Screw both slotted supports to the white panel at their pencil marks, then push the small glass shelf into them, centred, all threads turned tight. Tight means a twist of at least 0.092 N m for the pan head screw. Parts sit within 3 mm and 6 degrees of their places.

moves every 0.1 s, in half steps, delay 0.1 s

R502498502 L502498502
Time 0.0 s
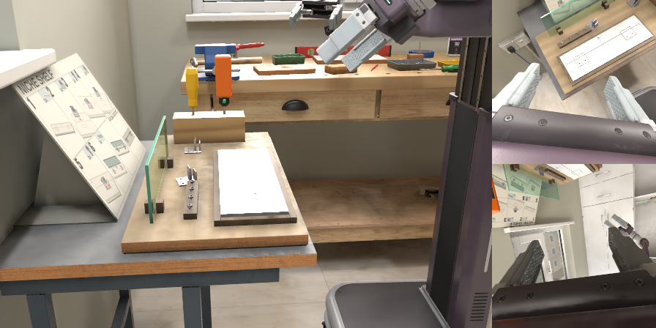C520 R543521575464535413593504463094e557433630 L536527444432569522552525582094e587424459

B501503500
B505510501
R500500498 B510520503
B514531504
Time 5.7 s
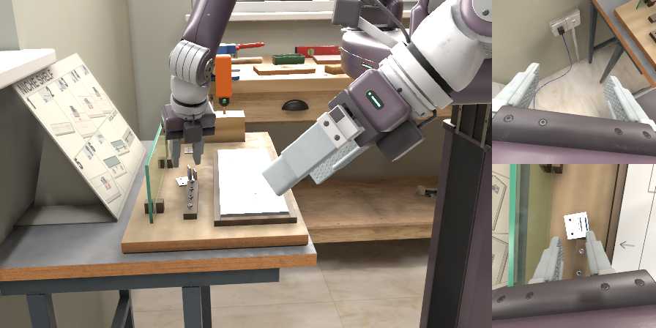C520 R469583486486591540594500534035e510474486 L512544364430570518547525585094e562442382

hold
hold
hold
R499498504
hold
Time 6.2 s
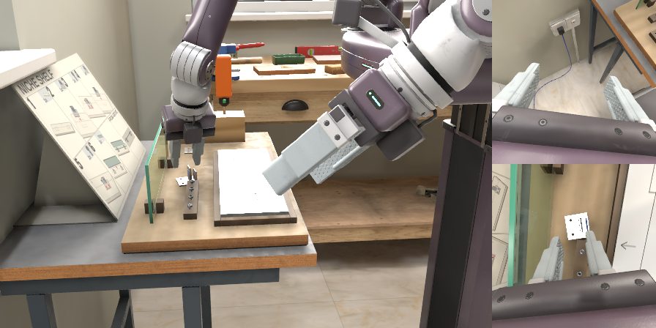C520 R469583486485590540594500534035e510474486 L512544364430569518547525585094e562442382

hold
hold
R510510515
R515520527500502500500
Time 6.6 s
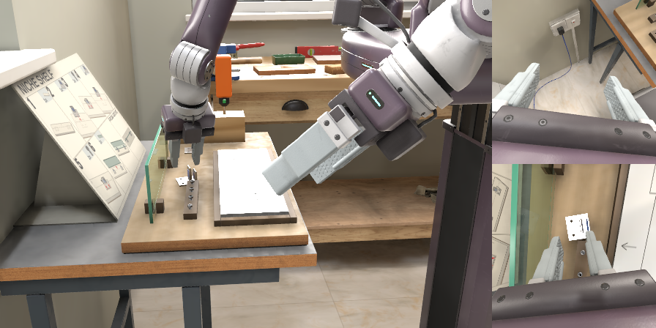C520 R469584486485591540594500534035e510474486 L512544364430569518547525585094e562442382

R514528531
R513532528498502499500
R506532524
R502526517500500500466
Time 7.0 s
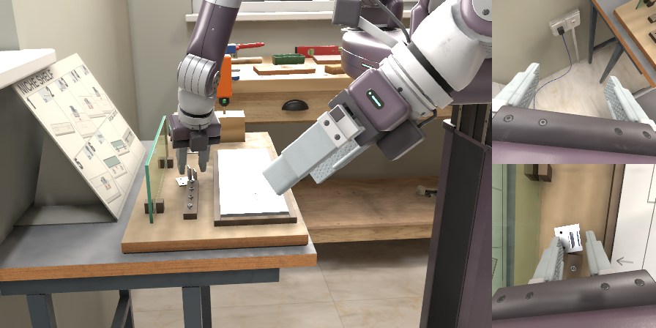C520 R472590492486591540594500533035e508476488 L512544364430569518547525585094e562442382

R500514508
hold
hold
R501496502
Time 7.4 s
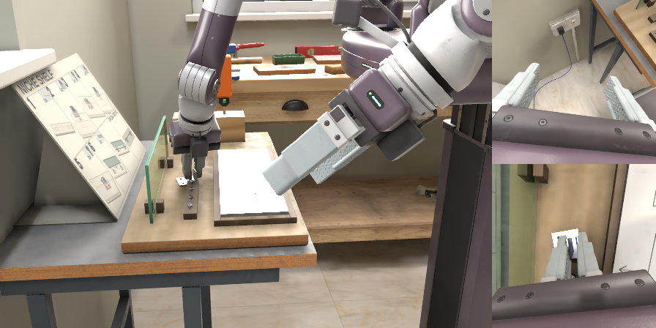C520 R471593494486591540594500533015e507479489 L512544364430569518547525585094e562442382

R501480502500502500500
R503464503500504500500
R507464506498514499500
R510474509496524499500
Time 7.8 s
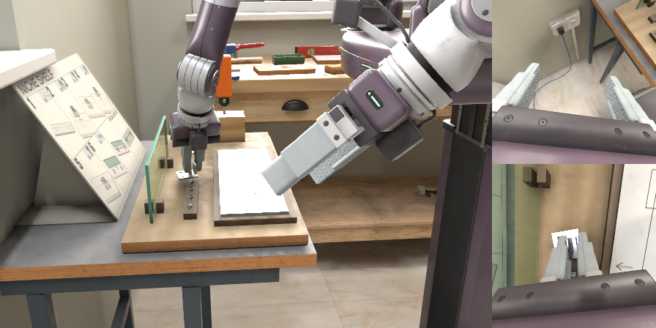C520 R472588494487591540595500531015e508476489 L512544364430569518547525585094e562442382

R515484513494540500500
R520492516492554500500
R522496519494562498500
R523496521497568497500
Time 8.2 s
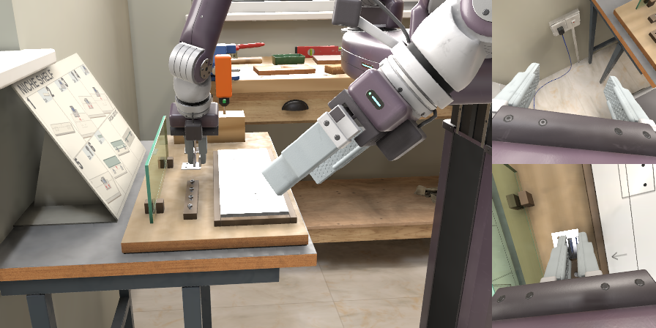C520 R475586497500593538600501498015e507473492 L512544364430569518547525585094e562442382

R525494522499572498500
R526494520501570498500
R524496519500570500500
R524496519499572502500
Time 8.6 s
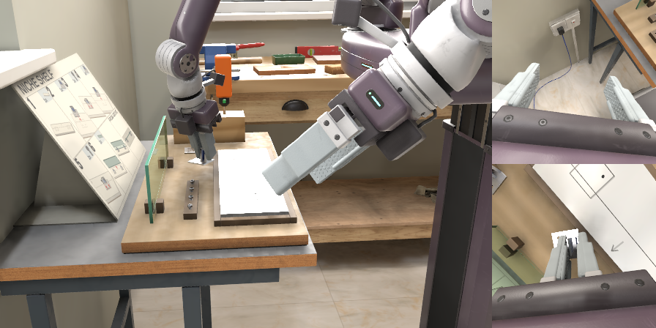C520 R480585500520593532585500447015e503473498 L512544364430569518547525585094e562442382

R522494519499570504500
R522494519496570505500
R520494516495570505500
R519494516495570503500
